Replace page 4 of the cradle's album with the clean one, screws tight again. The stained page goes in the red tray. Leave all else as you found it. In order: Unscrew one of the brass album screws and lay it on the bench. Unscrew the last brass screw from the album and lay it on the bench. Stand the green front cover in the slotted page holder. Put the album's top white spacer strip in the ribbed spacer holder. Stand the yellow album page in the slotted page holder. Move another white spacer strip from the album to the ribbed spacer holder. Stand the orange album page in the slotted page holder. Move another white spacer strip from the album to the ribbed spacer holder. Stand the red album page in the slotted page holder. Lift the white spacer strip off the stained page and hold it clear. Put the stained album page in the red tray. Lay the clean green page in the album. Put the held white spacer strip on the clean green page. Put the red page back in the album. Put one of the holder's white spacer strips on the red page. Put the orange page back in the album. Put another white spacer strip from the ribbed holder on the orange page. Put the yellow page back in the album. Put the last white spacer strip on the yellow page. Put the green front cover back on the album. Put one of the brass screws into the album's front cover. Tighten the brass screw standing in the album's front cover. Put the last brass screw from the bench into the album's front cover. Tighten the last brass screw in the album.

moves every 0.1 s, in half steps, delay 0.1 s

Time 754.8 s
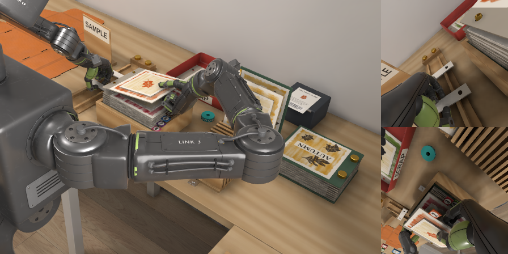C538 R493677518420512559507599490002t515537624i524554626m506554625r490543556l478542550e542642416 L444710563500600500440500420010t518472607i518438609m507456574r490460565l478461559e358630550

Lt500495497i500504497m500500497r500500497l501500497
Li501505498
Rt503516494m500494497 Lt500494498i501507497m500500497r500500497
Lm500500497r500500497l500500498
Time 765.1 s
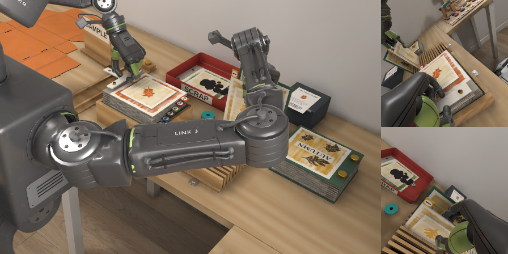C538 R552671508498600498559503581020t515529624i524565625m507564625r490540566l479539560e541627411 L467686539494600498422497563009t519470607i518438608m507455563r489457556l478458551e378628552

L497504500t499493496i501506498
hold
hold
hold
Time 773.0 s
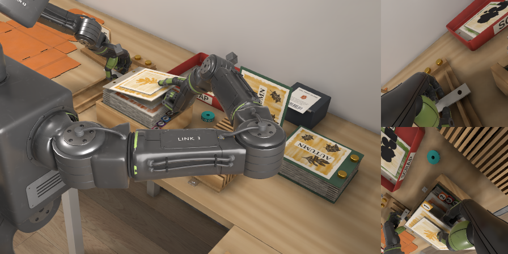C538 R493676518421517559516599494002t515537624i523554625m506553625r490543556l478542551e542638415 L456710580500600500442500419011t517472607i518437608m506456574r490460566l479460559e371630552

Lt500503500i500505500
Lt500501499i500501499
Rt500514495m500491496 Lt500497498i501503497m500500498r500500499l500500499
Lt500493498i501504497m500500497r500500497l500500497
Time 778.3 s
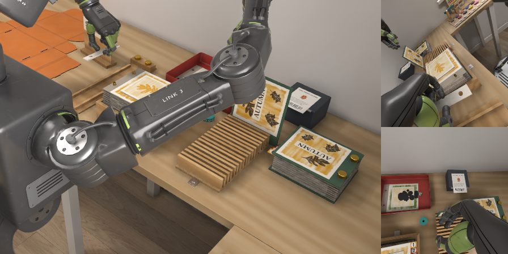C538 R544647522458591500581538545021t515529624i524565625m506564625r490540566l479539559e531613437 L449672551500600500419500558008t518470607i519439608m506455563r490457556l478458551e359626550

R552498490508442454500
R551500489508444454500
R547506487507450458500
R541514487504458468500
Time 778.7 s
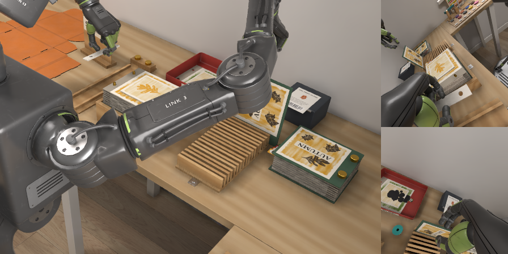C538 R555648520486599494567514573021t515529624i524565625m506564625r490540566l479539559e534615431 L449672551500600500419500558008t518470607i519439608m506455563r490457556l478458551e359626550

R531522487503474482500e512514474
R518524490502490493500
R506514492
hold
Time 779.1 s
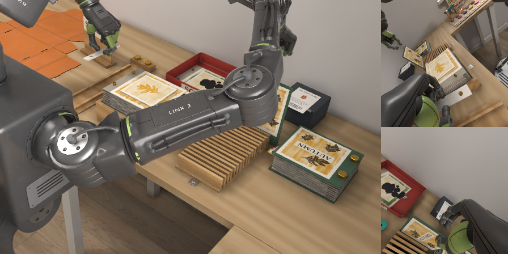C538 R560653518495600494558507581021t515529624i524565625m506564625r490540566l479539559e536617426 L449672551500600500419500558008t518470607i519439608m506455563r490457556l478458551e359626550

hold
hold
R497508500 L508500491
R497520500 L520504483500498503500
R499530498500500497500 L535508473498496504500
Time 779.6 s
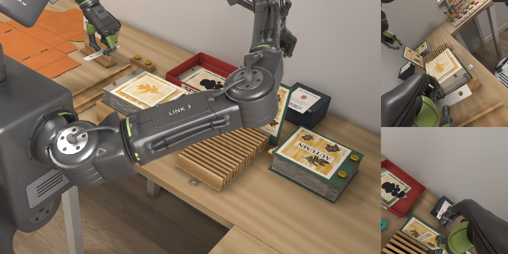C538 R560654519495600494558507581021t515529624i524565625m506564625r490540566l479539559e537618426 L450673550500600500419500558008t518470607i519439608m506455563r490457556l478458551e361626550

R502534499 L547512466497496505500
R499530498 L552514462498496507500
R499524498 L550516463499496506500e554492502
R499522498498500501500 L538516471e541492499
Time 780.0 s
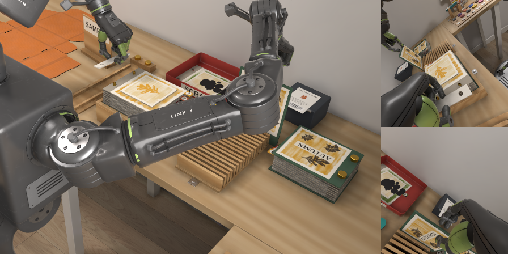C538 R560661519496600495559507581021t515529624i524565625m506564625r490540566l479539559e538621425 L460676543495600498417497556008t518470607i519439608m506455563r490457556l478458551e371625551

R500520500 L525516479498498501500
R500520503498500501500 L514518486
R500520503 L508518491i500505498
R498516501 L503512495
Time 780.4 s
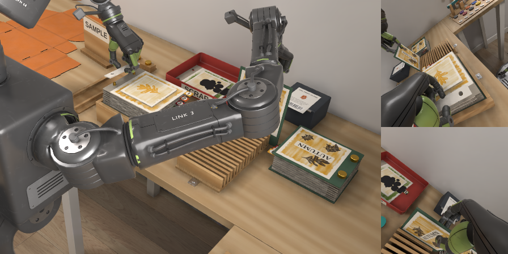C538 R560667519495600493559508581021t515529624i524565625m506564625r490540566l479539559e538623426 L466680539494600497416496555008t518470607i518439608m506455563r490457556l478458551e376626551

R497510500 L503506497
R497504500500500500500 L500502497
hold
hold
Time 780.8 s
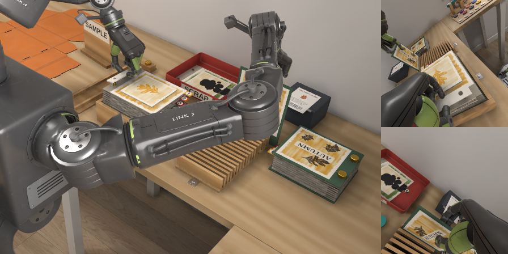C538 R560669519495600493558508581021t515529624i524565625m506564625r490540566l479539559e538624426 L467682539494600497416496555008t518469607i518439608m506455563r490457556l478458551e376626551

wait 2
L497500500
L497504500502500499500
L497506500
L497504500502500499500
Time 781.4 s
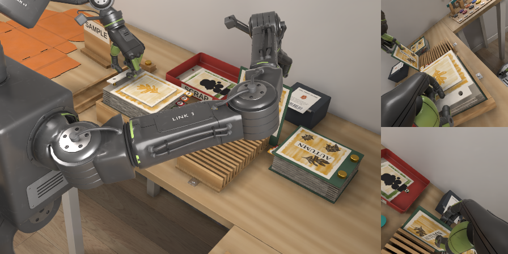C538 R560669519495600493558508581021t515529624i524565625m506564625r490540566l479539559e538624426 L466683539494600498417496555008t518469607i518439608m506455563r490457556l478458551e376627551

L497502500
L497502500
L497502500
L499502498
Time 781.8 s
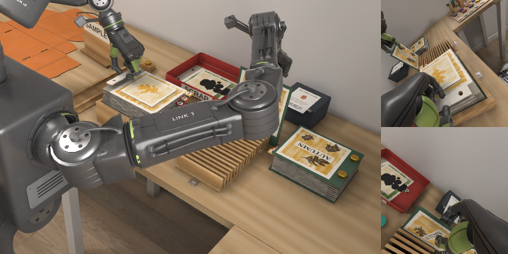C538 R560669519495600493558508581021t515529624i524565625m506564625r490540566l479539559e538624426 L466683539495600498416496555008t518469607i518439608m506455563r490457556l478458551e375627551

L499502498
L499504498
hold
hold
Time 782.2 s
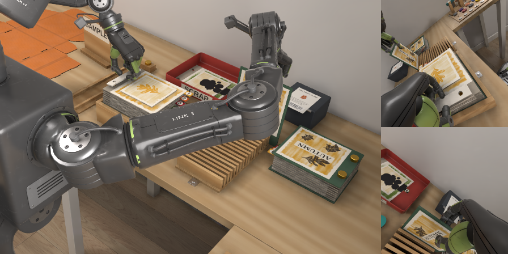C538 R560669519495600493558508581021t515529624i524565625m506564625r490540566l479539559e538624426 L466684539495600498416496555008t518469607i518439608m506455563r490457556l478458551e376628552

hold
L499500498
L499504498500502500500
hold
hold
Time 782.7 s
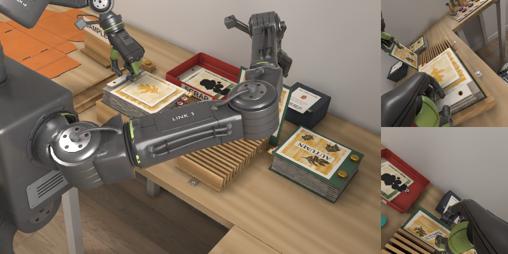C538 R560668519495600493558508581021t515529624i524565625m506564625r490540566l479539559e538624426 L466685539494600498417496556008t518469607i518439608m506455563r490457556l478458551e376628552

hold
Rt500505500i500495500m500496500 Lt500497498i501503499
Lt500501500i500501500
Rt500505500i500495500m500496500 Lt500502500i500498500
Rt500505500i500495500m500495500 Lt500505501i499496500
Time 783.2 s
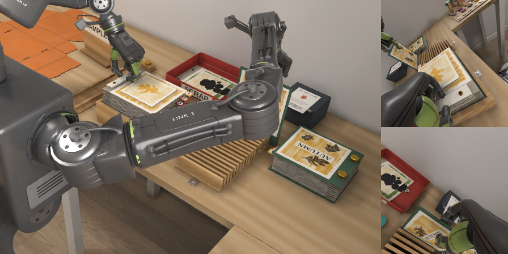C538 R560669519495600493558508581013t515533624i524561625m506561625r490540566l479539559e538624426 L466685539494600498417496556009t518470607i518438608m506455563r490457556l478458551e376628552

Rt500505500i500495500 Lt499508499i499491499m500501503r500501502l500501501
Rt500505500i500495500m500495500 Lt499505500m500501506r500502504l500501504
Rt500505500i500495500m500495500 Lt499502499i499496500m500500507r500501503l500501503
Rt500505500i500495500m500495500 Li500499500m500500506r500501506l501501505
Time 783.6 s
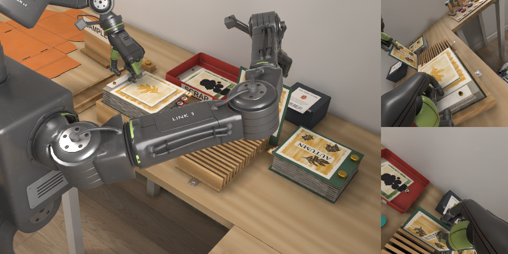C538 R560668519495600493558508581002t515538625i524555626m506555625r490540566l479539559e538624426 L466685539494600498417496556019t517477607i517430608m506456568r490459559l478460554e376628552

R499498498t500502499i500498499m500499499 Lm500500506l500500503
Rt501510496i499495498m500497498r500500499l500500499 Lr500501505l500500503
Rt502519492i498492496m499494496r500500497l500500497 Lr500500502l500500502
Rt502523490i497489495m499491495 Lr500500502
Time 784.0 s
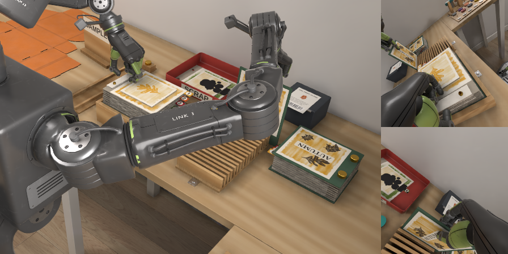C538 R560669519495600493558508581000t515539624i524554626m506554625r490540566l479539559e538624426 L466685539494600498417496556019t517477607i517430608m506456574r490460564l478460557e376628552

Rr500500497
Rt502521491r500500497l501501498
Rl501501498 L497494500502500499500l501500501
Rr500500497l501501498 L497488500
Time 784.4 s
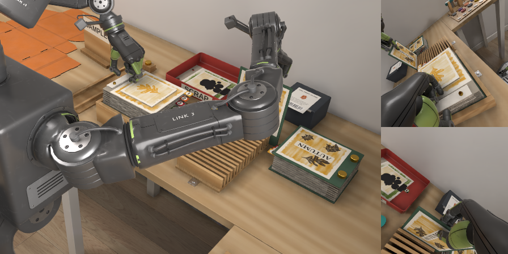C538 R560669519495600493559508581000t515540624i524554625m506554625r490540561l479540555e538624426 L466685539495600499417496556019t517477607i517430608m506456574r490460566l478460559e376628552

R497494500r500500497l500500498 L497480500502500496500l501501501
R497492500e497488505 L494472502501500494500
R497484500r500501497l500500498e497488505 L490466513501494494500
R497474500 L483464530501482494500
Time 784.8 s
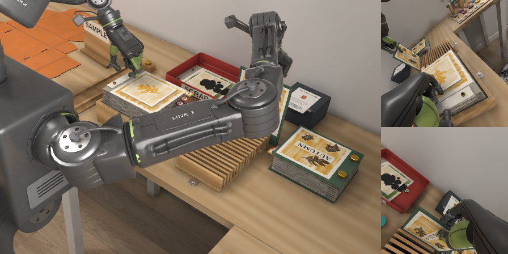C538 R560667519495600493559508581000t515540624i524554625m506554625r490540558l479540552e538622426 L465679541498600499415499553019t517477607i517430608m506456574r490460566l479461560e373626551

R498464501498502501500 L476466546502468496500
R500452503500502503500r500501499l500501499 L469472563502456499500e454480492
R498438504498506507500 L465476574502448499500e454476489
R495426504499512514500 L463478578500444500500e456478488
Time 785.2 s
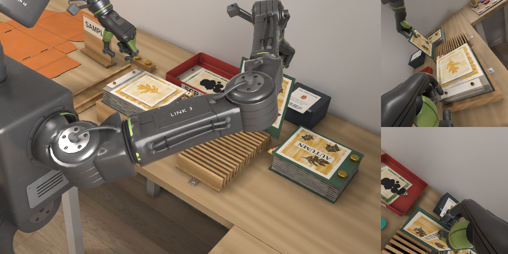C538 R561658520492599493560511579000t515540624i524554625m506554625r490541557l478541551e536619429 L460674553500600500404500527019t517477607i517430608m506456574r490460566l479461560e363622550

R485422504496520524500r499502499 L465480574500446500500e464482488
R473424505494528534500 L470482567500452500500e473484489
R453436503493534542500 L476484552500462500500
R435452500493538545500 L481488537502472499500
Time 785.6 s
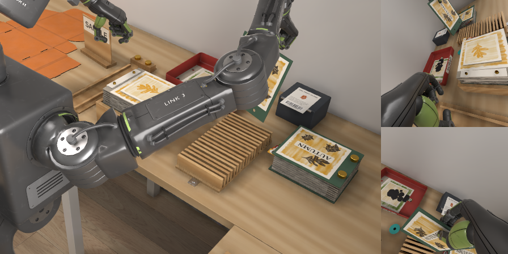C538 R554643521468594493570529565000t515540624i524554625m506554625r490543556l478541551e531613438 L454670568500600499400500491019t517477607i517430608m506456574r490460566l479461560e357619547

R424468496492540546500 L490492519503484500500
R415476492491542549500 L497496505
R410484492493542550500e505498488
R410492489493542550500 L500498497500500500500
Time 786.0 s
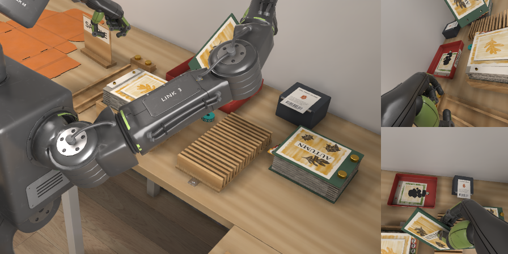C538 R535637521437577503571557541000t515540624i524554625m506554625r490543556l478541551e530611438 L452670571500600500401500484019t517477607i517430608m506456574r490460566l479461560e356618547

R412506488491540549500
R412524488491540549500
R413540487493542550500 L499498498
R415550485493542550500e529542447
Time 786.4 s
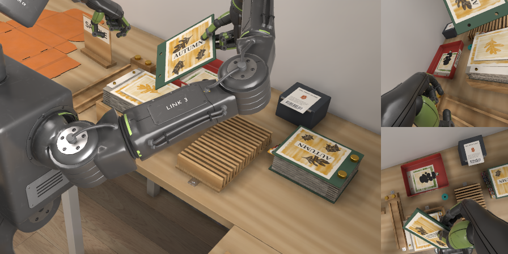C538 R513642519416548525552584514000t515540624i524554625m506554625r490543556l478541551e535617430 L452670571500600500401500484019t517477607i517430608m506456574r490460566l479461560e356618547

R418558486493540548500
R426562486493538545500
R440562488495534541500
R458562491497528534500
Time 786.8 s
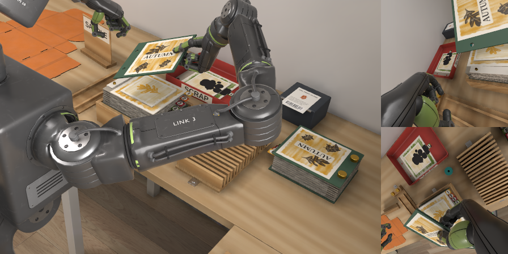C538 R499654518414523546525597499000t515540624i524553625m506554624r490543556l478541551e540626420 L452670570500600500401500484019t517477607i517430608m506456574r490460566l479461560e356618547

R472562492497522528500
R482558491498518523500
R489546493498514517500
R492530496499510511500e502514490
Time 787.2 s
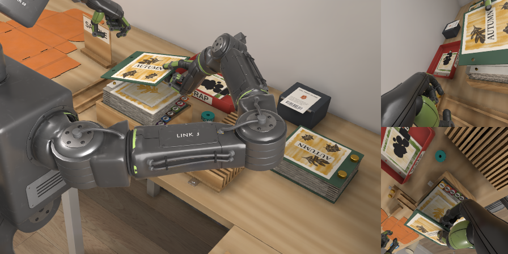C538 R495664517418512556511599495000t515540624i524553625m506554624r490543556l478541551e542634415 L452670570500600500401500484019t517477607i517430608m506456574r490460566l479461560e356618547

R495516497498506507500e500502497
hold
R499500498
hold
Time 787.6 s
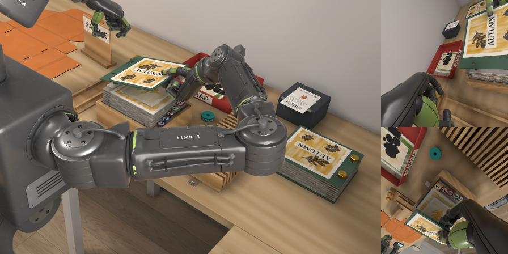C538 R495666517419510558508600494000t515540624i524553625m506554624r490543556l478541551e542634414 L452670570500600500401500484019t517477607i517430608m506456574r490460566l479461560e356618547

hold
Lt500500501i500499502m500500501
Lt501505509i500492511m500499512
Lt501517516i501479517m499491532
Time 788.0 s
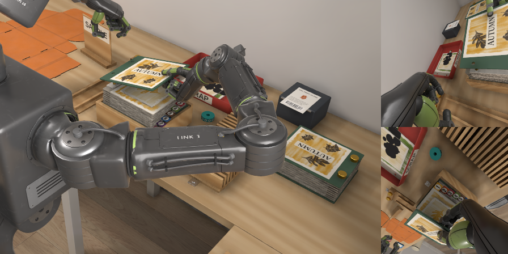C538 R495666517419510558508599494000t515540624i524553625m506554624r490543556l478541551e542635414 L452670570500600500401500484021t517478609i517427612m506457577r490460566l479461560e356618547

Lt501529515i503470513m499462547
Lt499529508i506475505m500441538
Li506487500m501453519
Lt498508499i504495499m501471502
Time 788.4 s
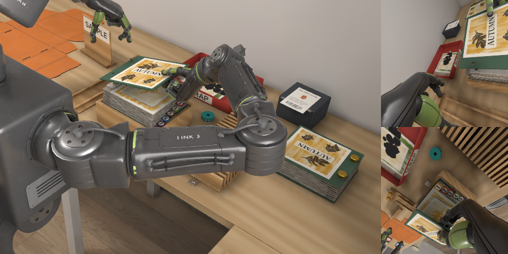C538 R495666517419510558508599494000t515540624i524553625m506554624r490543556l478541551e542635414 L452670570500600500401500484095t517509624i522395624m505405626r490460566l479461560e356618547

Lt498503499i502499500m501489499
hold
hold
Lm500499500
Lt500492501i500504501m500505500
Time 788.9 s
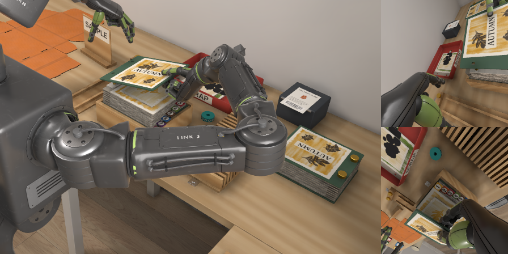C538 R495666517419510558508599494000t515540624i524553625m506554624r490543556l478541551e542635414 L452670570500600500401500484096t515512623i524394624m506394625r490460566l479461560e356618547

R499502498 L503500503500494500500t500484501i500512501m500512500
R499510498500502500500 L505502509500484500500t500485501i500513501m500512500
R500518497498502501500 L508506519500472500500t500487500i500511500m500512500
R499522496496504501500 L513510528500460500500t500487500i500510500m500512500
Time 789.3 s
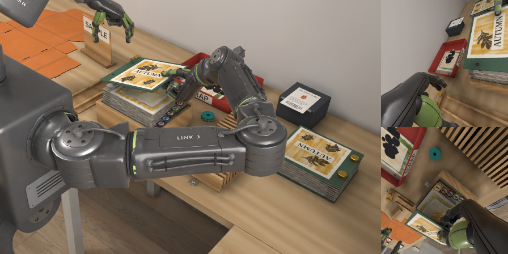C538 R495668517420510559507599493000t515540624i524553625m506554624r490543556l478541551e542635414 L454671573500600500404500473074t515496624i524408626m506407625r490460566l479461560e357617547

R500520497 L517514536500450500500t500485500i500511500m500512500
R500514497 L519516541500446500500t500486500i500511500m500512500
R500510497 L520516543500442500500t500489500i500511500m500512500
R499506498 L520516543500440500500t500493500i500512500m500512500e552494503
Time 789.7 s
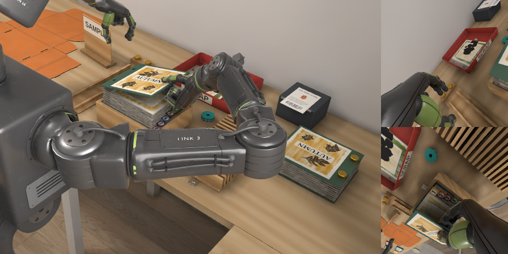C538 R495672517420511560507599492000t515540624i524553625m506554624r490543556l478541551e542637414 L458675582500600499421499438043t515480624i524422626m506422625r490460566l479461560e365613547

R500504500t504521491 L520516543500440500500t500499500i500502500m500502500e559496502
R500502500 L520516543500440500500t500501500i500504500m500503500e565498500
R499502498 L519516541503442500500t500497499i500504499m500503499e566512504
R496502495 L519518541503442500500t501488497i499509498m500508498r500500497l500500498e568522503
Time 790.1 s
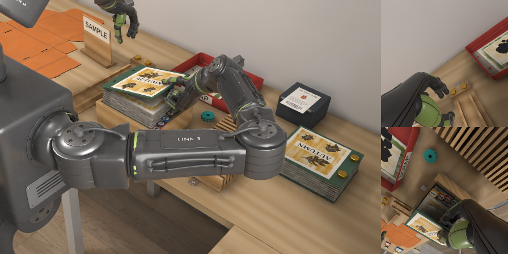C538 R495674517420511559507599492000t515540624i524553625m506554624r490543556l478541551e542637414 L463679592499600500460500408032t515476624i524430625m506430625r490460566l479461560e378614548

L518518540500448500500t500498500i500502500m500501500r501500500l500500499e570520499
R499500498 L517522536500456500500t501492498i500504499m500503499r500500499l500500499e567520496
L511524532500468500500t499505502i500498501m500498501r500500502l500500501e554522496
L509530529500480500500
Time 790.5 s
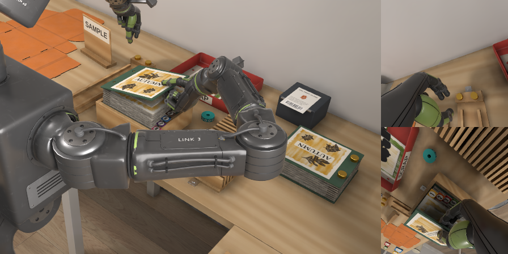C538 R495674517420511559507599492000t515540624i524553625m506554624r490543556l478541551e542637414 L466683599499600500486499401023t516470623i524433625m506432624r490460565l479461559e392618547

L506532526i500497501r500500501
L505532522502498499500
L503530519t500501500
L501528517
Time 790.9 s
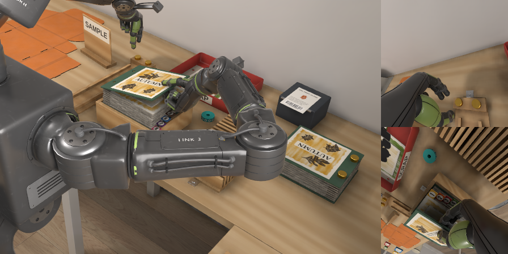C538 R495674517420511559507599492000t515540624i524553625m506554624r490543556l478541551e542637414 L467691605500600500490500400030t515475625i523431626m506431625r490460566l478461559e396624548

L502520512
L501512507
L500504503
hold
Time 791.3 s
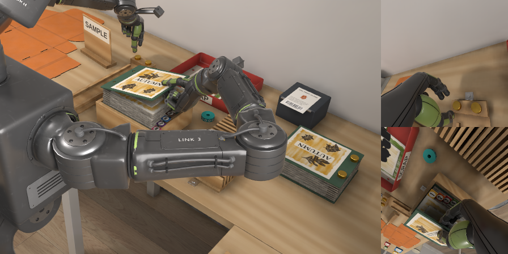C538 R495674517420511559507599492000t515540624i524553625m506554624r490543556l478541551e542637414 L468694607500600500490500401030t515475625i523431626m506431625r490460566l478461559e398627548

hold
R497496500498498494500t502517493i498491496m500493497 L499506498503500500500
R497494500493496488500t501507498i499497499m500497499 L500514497504500499500
R498492501488492479500t500499500i500501500m500501500 L501524494507500499500
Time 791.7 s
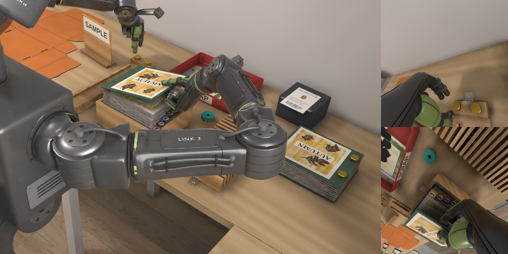C538 R495674516420516558512599489000t515540624i524554625m507554625r490543556l478541551e542636415 L468696607500600502490501401030t515475625i523431626m506431625r490460566l478461559e398628548

R500494500485492473500t500497500i500503500m500503500 L499530496509500498500e495520504
R502498496483494470500t500495500i500505500m500505500 L499530496509502498500e499522506
R506500492481494471500t500490500i500510500m500510500r500499502l501498502 L499524498e501516502
R511506488484494477500t500492500i500510500m500508500r500498506l500498505 L500516497e506514501
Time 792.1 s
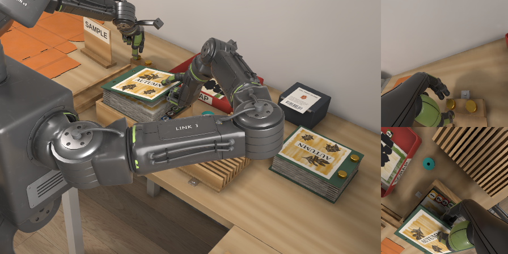C538 R496675516423539550532592479011t515534624i524560625m506560625r490543556l478541551e540628421 L469702606501600507489507401030t515475625i523431626m506431625r490460566l478461559e398631549

R515510487489496483500t500495500i500508499r500499504l501498505 L499508498
R515514487i500502500r500499503l500500503 L499502498
R512514490i500499500r500498503l501500502
R506516492i500497500r500498504
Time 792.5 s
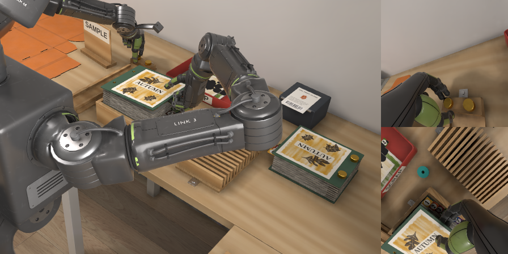C538 R500678513425547547539588475022t515529624i524566625m507566625r490540562l479539557e540627421 L469704606501600507489507401030t515475625i523431626m506431625r490460566l478461559e398632549

R503514495499500498500i500498500m500499500l500500502
R503512495l500500502
R505508493i500502501r500501501
R509498489r500501501
